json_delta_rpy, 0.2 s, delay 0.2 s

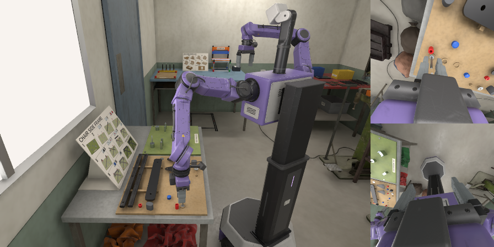R 357 -37 464, 0 0 -100, 0 -100 0, 94. L -134 679 60, 0 0 -100, 95 -32 0, 21. Base. Camera -743 992 702, 80 -43 -41, -47 -88 1

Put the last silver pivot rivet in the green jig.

{"left": {"position": {"x": 0.5, "y": -0.1, "z": 1.9}, "grip": 0.00}}
